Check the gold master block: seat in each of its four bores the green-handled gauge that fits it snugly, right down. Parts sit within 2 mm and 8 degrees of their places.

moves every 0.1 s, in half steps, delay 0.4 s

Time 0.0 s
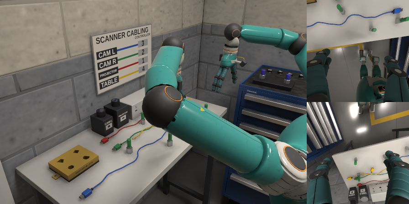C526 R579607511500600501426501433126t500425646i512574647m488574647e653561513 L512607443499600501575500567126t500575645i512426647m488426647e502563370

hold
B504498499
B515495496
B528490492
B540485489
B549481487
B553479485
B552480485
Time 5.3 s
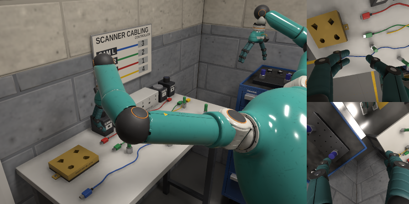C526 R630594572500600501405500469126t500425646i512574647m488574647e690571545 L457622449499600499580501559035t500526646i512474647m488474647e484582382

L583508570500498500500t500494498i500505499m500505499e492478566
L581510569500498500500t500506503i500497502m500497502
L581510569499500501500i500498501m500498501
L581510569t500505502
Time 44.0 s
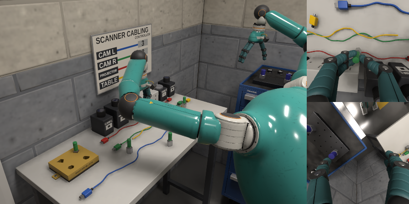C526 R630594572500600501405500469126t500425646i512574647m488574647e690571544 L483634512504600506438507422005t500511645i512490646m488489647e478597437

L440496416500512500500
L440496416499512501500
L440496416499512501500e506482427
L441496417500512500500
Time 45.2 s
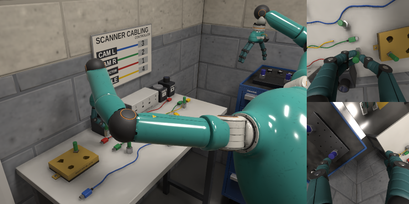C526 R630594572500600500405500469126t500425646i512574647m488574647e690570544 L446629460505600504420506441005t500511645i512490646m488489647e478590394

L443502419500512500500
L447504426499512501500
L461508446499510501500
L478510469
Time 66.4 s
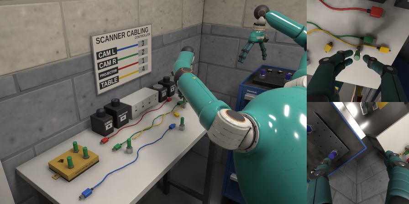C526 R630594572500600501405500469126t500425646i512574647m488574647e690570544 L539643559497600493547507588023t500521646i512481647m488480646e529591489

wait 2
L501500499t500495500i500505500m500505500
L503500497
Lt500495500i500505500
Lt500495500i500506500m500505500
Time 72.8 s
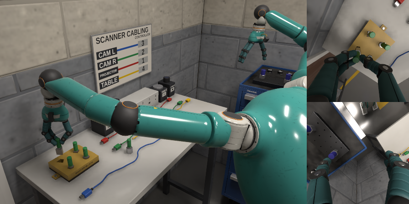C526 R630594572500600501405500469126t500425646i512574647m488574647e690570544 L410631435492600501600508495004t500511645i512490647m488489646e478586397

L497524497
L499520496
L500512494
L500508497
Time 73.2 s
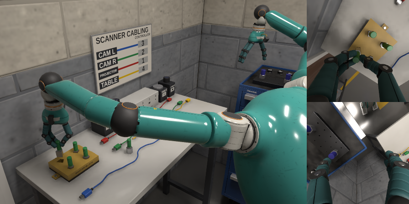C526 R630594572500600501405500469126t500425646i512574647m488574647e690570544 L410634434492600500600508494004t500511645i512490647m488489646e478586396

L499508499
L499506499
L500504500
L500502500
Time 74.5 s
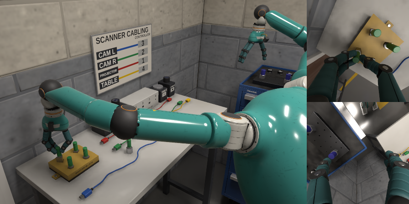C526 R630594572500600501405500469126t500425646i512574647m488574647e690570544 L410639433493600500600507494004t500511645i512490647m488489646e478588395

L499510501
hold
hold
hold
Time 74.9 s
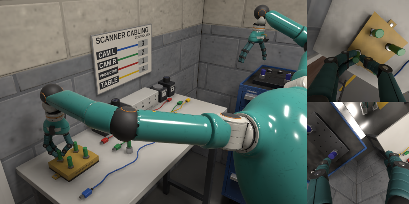C526 R630594572500600501405500469126t500425646i512574647m488574647e690570544 L410643433493600500600507494004t500511645i512490647m488489646e478589395

L499502501t500495498i500504499m500505498
L499500501t500499500i500500501m500500501
L499500501t500501500i500498500m500498500
Lt500502500i500497500m500497500
Lt500504499i500496499m500496499
L500498500t500508500i500491500m500492500
L500484500t500512500i500488500m500488500
L501466499t500509500i500491500m500492501
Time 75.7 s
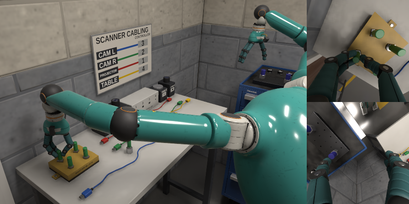C526 R630594572500600500405500469126t500425646i512574647m488574647e690570544 L410643433493600500600507494006t500512646i512489647m488488647e478589395

L510440493t500505500
L517418486t500501500
L530414479
L537422472
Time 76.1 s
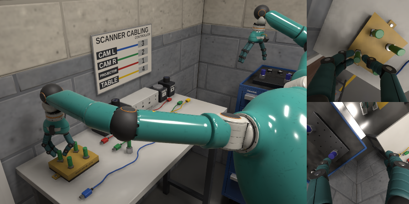C526 R630594572500600501405500469126t500425646i512574647m488574647e690570544 L410642434493600500600507494022t500520646i512481647m488481646e478589395

L531444475
L523466483
L513486493
hold
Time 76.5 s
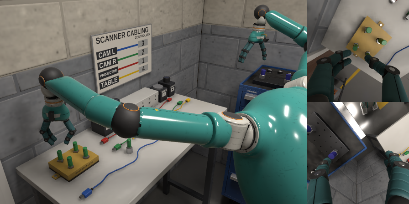C526 R630594572500600501405500469126t500425646i512574647m488574647e690570544 L414626431492600500600508494031t500525645i512476647m488477647e480585392

L500500500
hold
hold
hold
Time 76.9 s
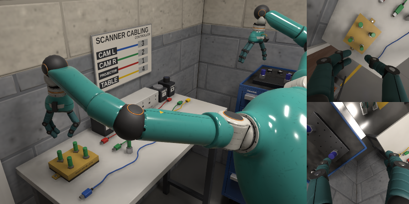C526 R630594572500600501405500469126t500425646i512574647m488574647e690570544 L419617427492600500600508494031t500525645i512476647m488477647e482583387

hold
hold
hold
hold
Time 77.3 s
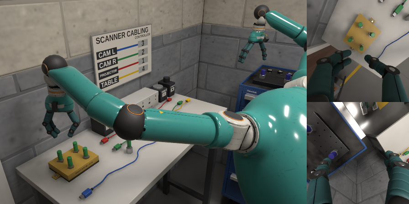C526 R630594572500600501405500469126t500425646i512574647m488574647e690570544 L419617427493600500600507494031t500525645i512476647m488477647e482583387

hold
hold
hold
hold
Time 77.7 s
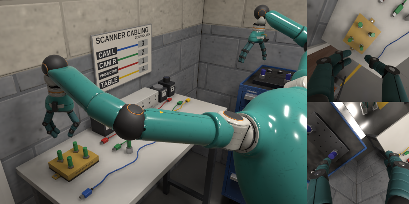C526 R630594572500600501405500469126t500425646i512574647m488574647e690570544 L419617427493600500600507494031t500525645i512476647m488477647e482583387

done
